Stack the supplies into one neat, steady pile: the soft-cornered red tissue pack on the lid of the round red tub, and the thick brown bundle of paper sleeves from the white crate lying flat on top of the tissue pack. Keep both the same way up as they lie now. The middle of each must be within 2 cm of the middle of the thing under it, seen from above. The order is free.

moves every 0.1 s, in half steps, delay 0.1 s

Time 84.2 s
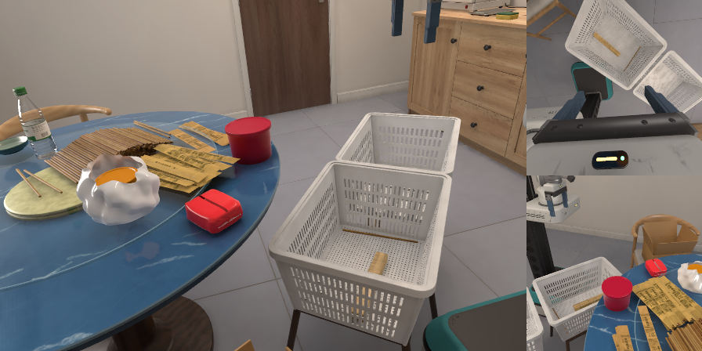C528 R575531457499600500477500597110e631411415

hold
R491504495500502500500
R476510491500506500500
R452522483500512500500
R429532477500520500500
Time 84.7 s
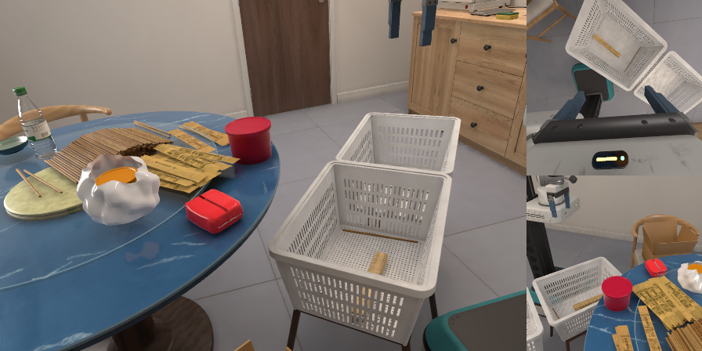C528 R571533456499600500480500598110e630411416

R414538470502524501500
R406542467500524503500
R405542466500524503500
R405542466500526503500
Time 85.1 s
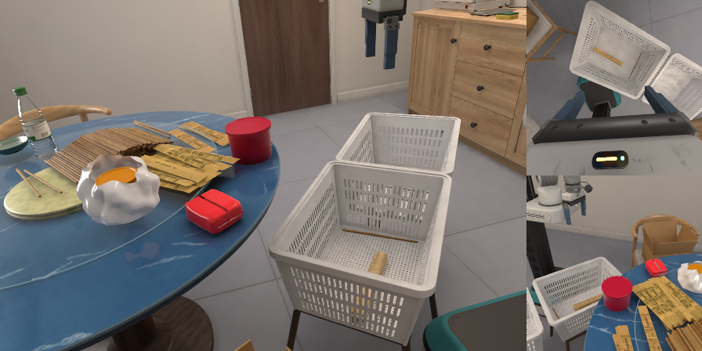C528 R554541449499600500497500600110e616416420

R405542466500526503500
R404544467500526503500
R404544467500526503500
R404542467499526502500
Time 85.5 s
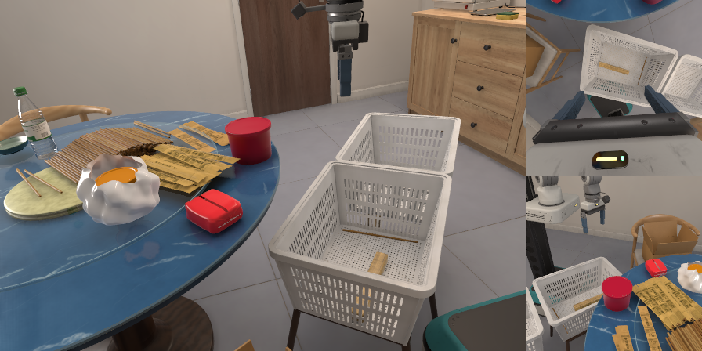C528 R534550441498600501516499599110e599424420

R405542466500526503500
R405542466500524503500
R405542466500524503500
R404542467500526503500
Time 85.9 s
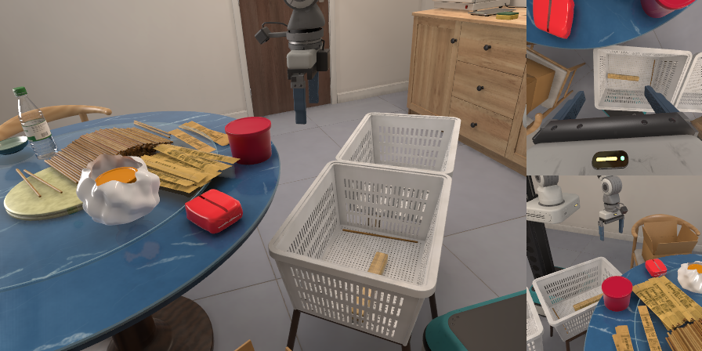C528 R514559434498600501534499594110e583435419

R404544467500526503500
R405544466500526503500
R405544466500524503500
R406546467500524503500
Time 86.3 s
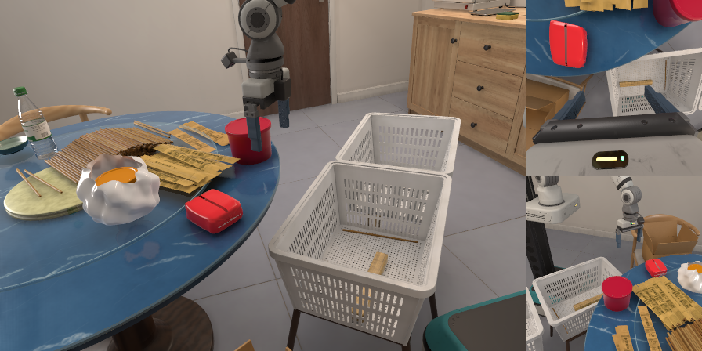C528 R494569426497600502551499586110e569449415

R408550468500522503500
R410554469499522502500
R414554470500520500500
R420556472502518501500
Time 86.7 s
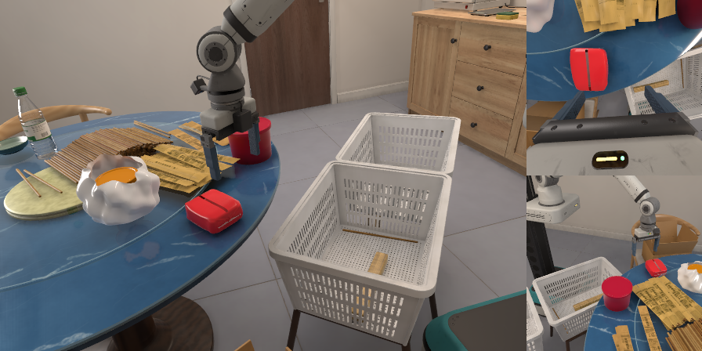C528 R475580419498600502565500576110e557469411

R435548476500512503500
R454538484500508503500
R472520493
R490508497
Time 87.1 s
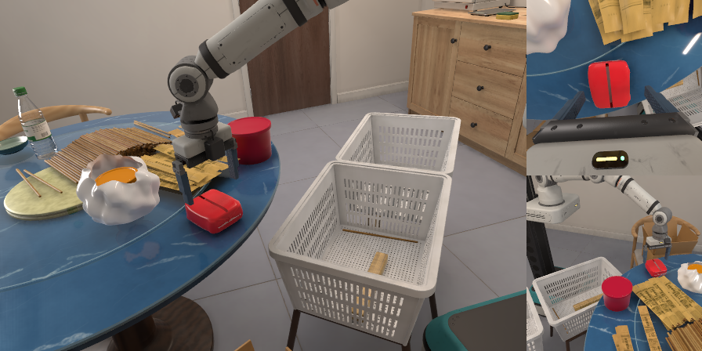C528 R463589414497600503571500571110e550492408

hold
hold
hold
R500500500500502500500
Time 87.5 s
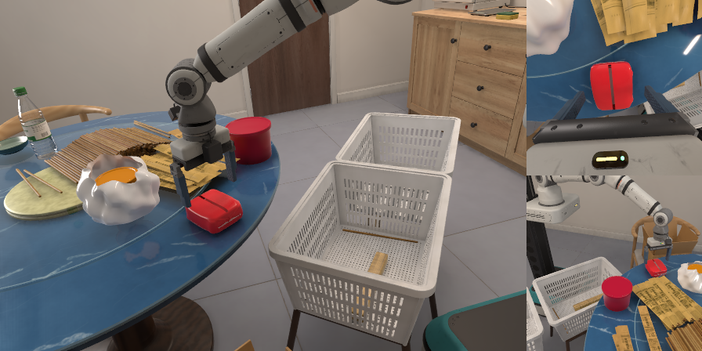C528 R462589414497600503571500571110e550495408

R500502500
R499514494500500500500
R497528490
R498542493
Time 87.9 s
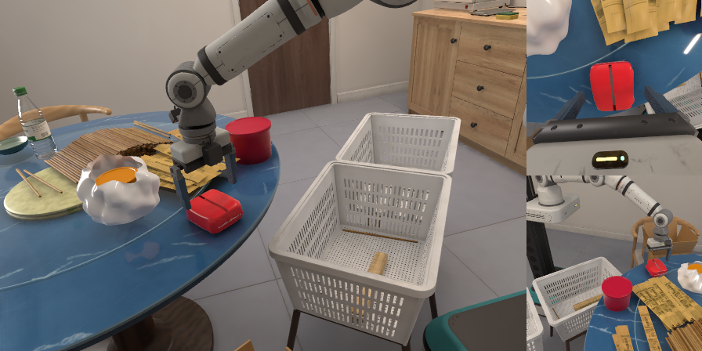C528 R462591413497600503571500570110e549496408

R498550499
R499546502
R499536502500498500489
R499524502
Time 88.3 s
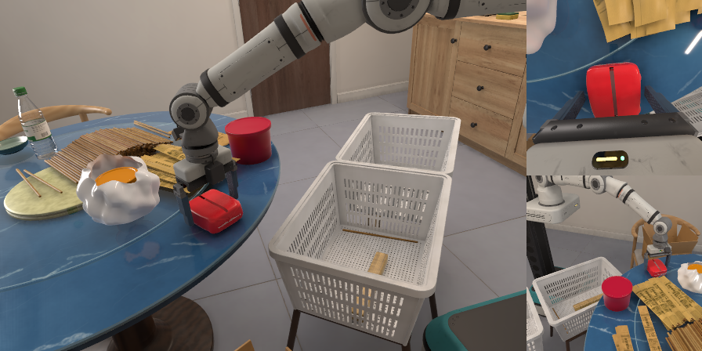C528 R461601413497600503571500570110e549505408

R499516502
R500510500
hold
hold
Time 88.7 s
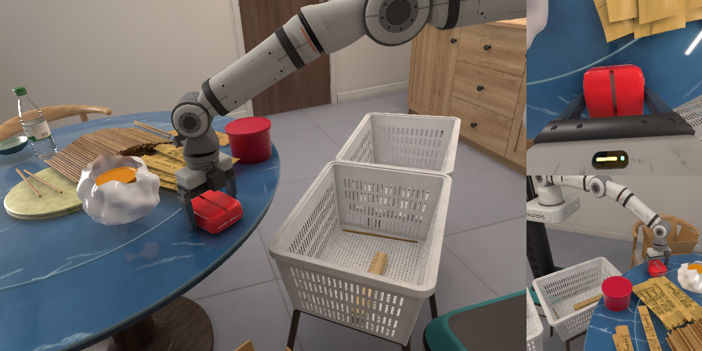C528 R461604413497600503571500571099e549509408

R500498500500500500476
hold
hold
hold
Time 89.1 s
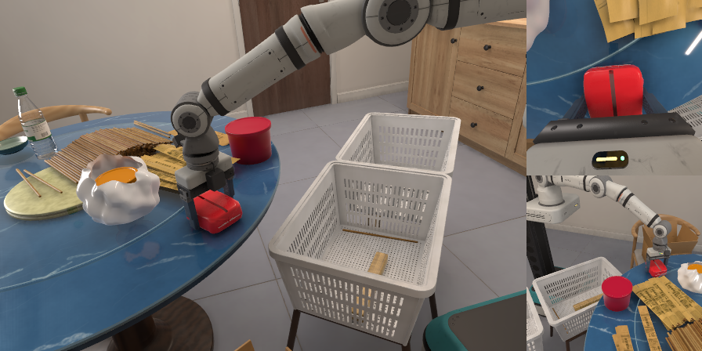C528 R461604413497600503570500571083e549510408

R503498500
R503484500
R503462500
R504436501500500500496
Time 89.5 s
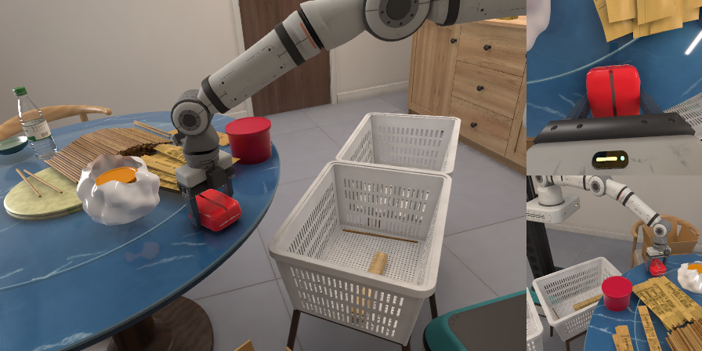C528 R461602413497600503571500571078e549508408

R508424499
R510434500
R508454499
R506476499
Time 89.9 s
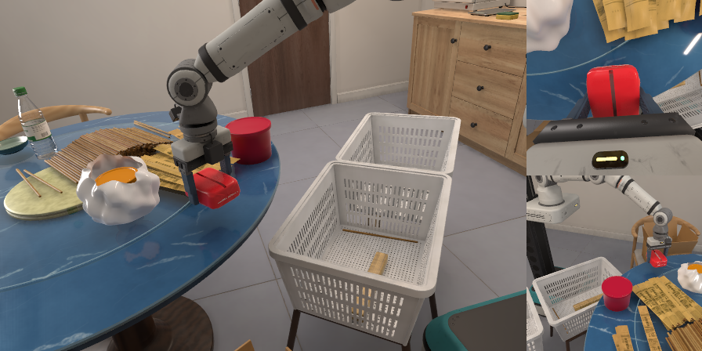C528 R463589413497600503571500571077e550494408

hold
hold
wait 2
R504490514
R506480531
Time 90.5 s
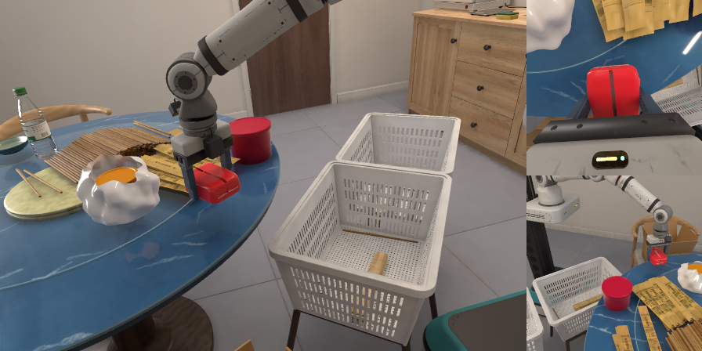C528 R463587413497600503571500571077e550491408

R513468554
R517462572500498500500
R521460586
R524462593500498500500
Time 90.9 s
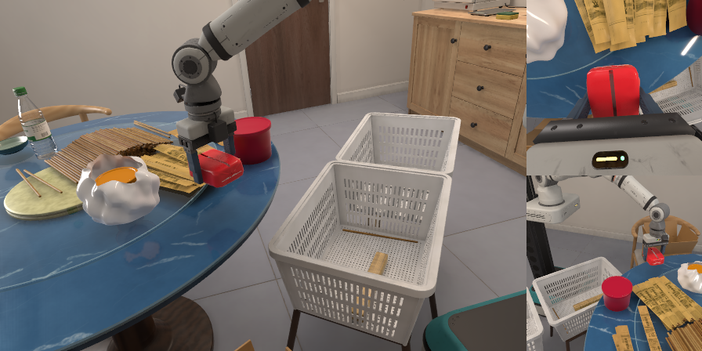C528 R465581423497600503570500571077e552485413

R524468598500498500500
R526472599500498500500
R525478601500498500500
R523482600500498500500
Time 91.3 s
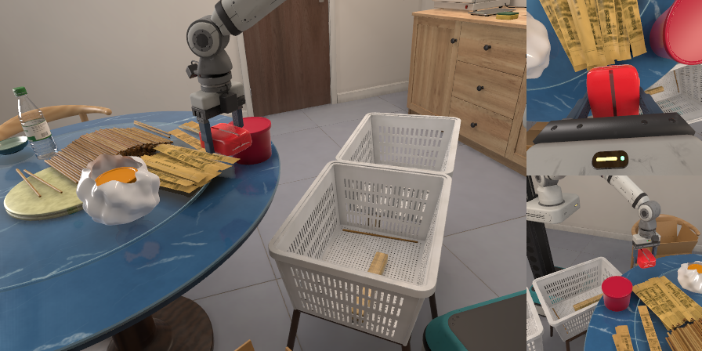C528 R470574443497600503569500572077e556479424

R523486600500498500500
R525490601
R526492602501498498500
R525496601501496498500
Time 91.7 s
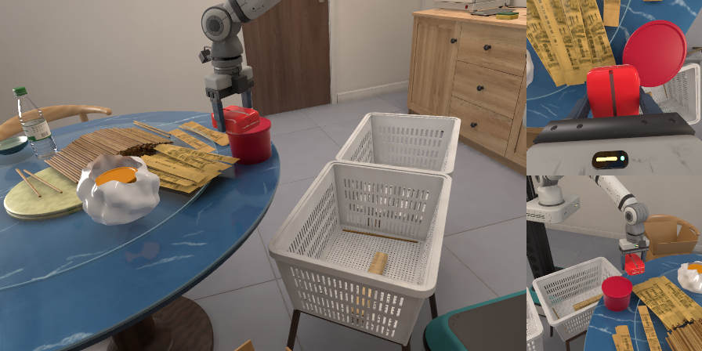C528 R474571464496600502568501573077e559479435

R522510591
R518522578
R510534549
R505538522
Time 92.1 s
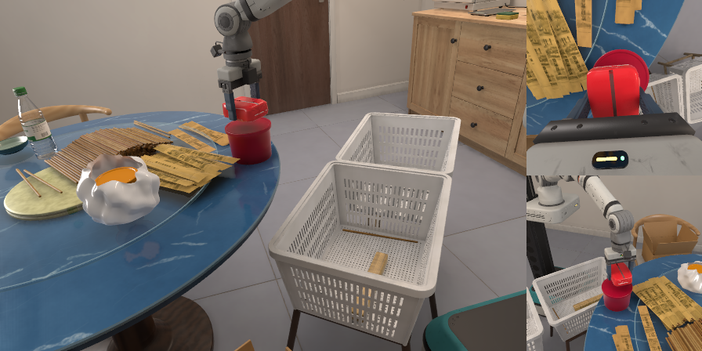C528 R478573484497600503567500575077e561486445

R501534506
R502524501
R500512500
hold
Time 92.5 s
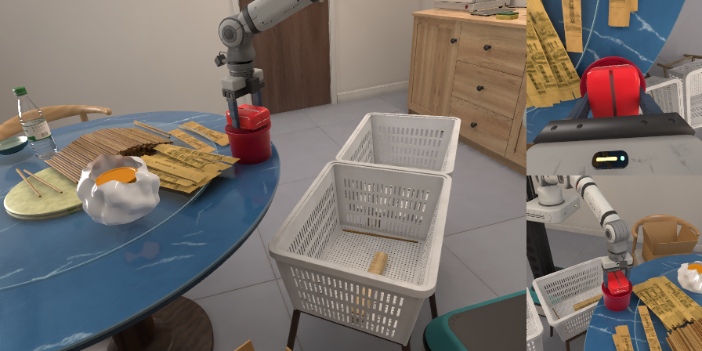C528 R479580487497600503567500575077e561492447

hold
R500506500500498500525
hold
R501506498500500500500
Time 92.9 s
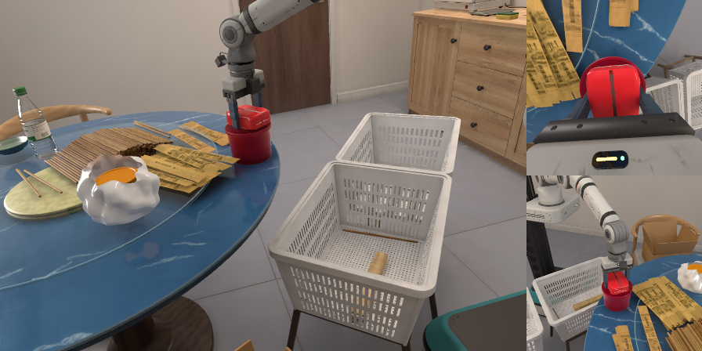C528 R479580487496600503566500575077e561492447

hold
hold
hold
R500496500
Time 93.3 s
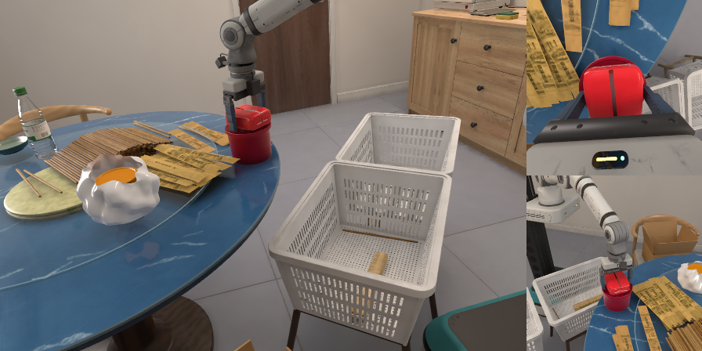C528 R479581487496600503566500575102e561492447

R500480500
R500458500
R505430497500502500500
R517414491498506499460
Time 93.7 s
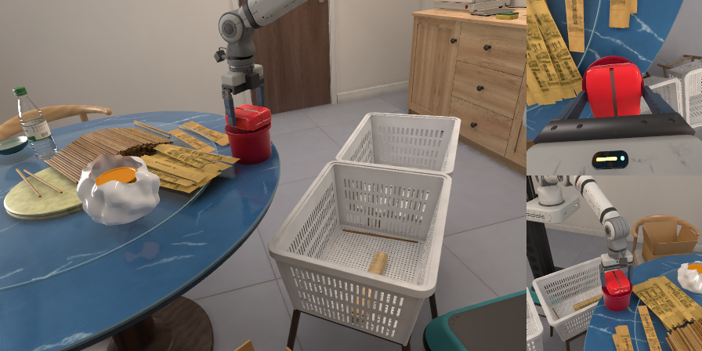C528 R479575487496600503566500575102e561489446

R548432472496516499460
R580466454491528498460
R598494440488534499464
R600510438487536497500
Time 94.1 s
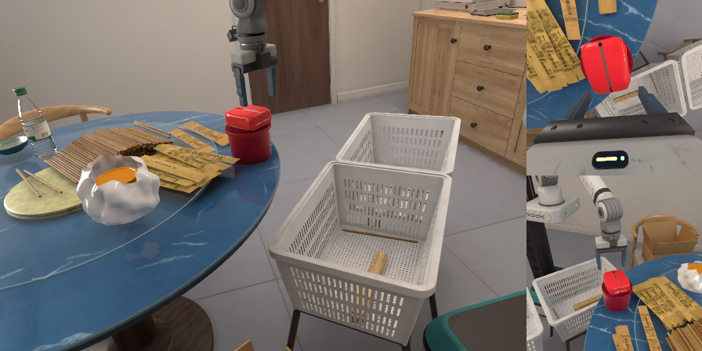C528 R491564480497600499577503564082e567468444

R597530442487538497500
R592548445488538496500
R582566450488534496500
R572578455488532499500
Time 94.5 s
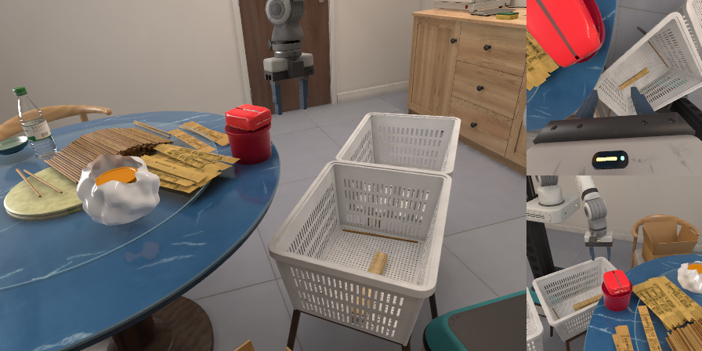C528 R511571468498600491591506541060e575453441

R558590462488530499500
R549598467491526498500
R541604474492524497500
R537606476491524498500
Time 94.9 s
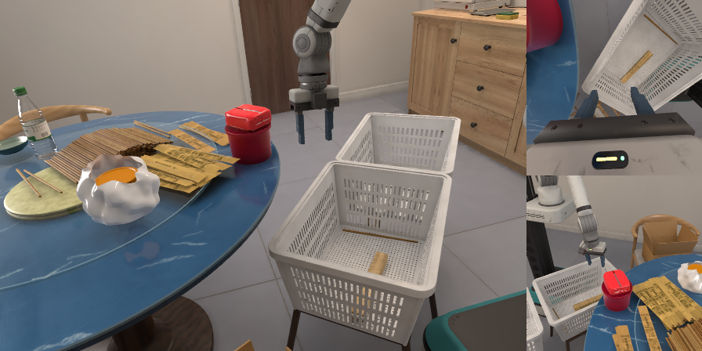C528 R523590461497599485598507521060e574456443

R536606477491524498500
R536606477493524499500
R536606477493522499500
R536606477493522499500
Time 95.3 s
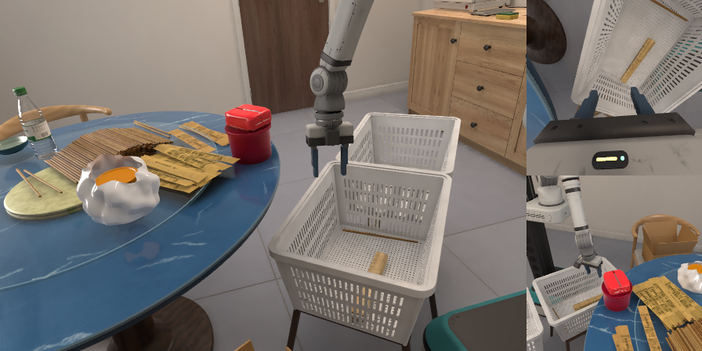C528 R531613456495598480600506503060e569469448

R533606478493524499500
R534606476493524499500
R536606477493524499500
R535606479493524499500
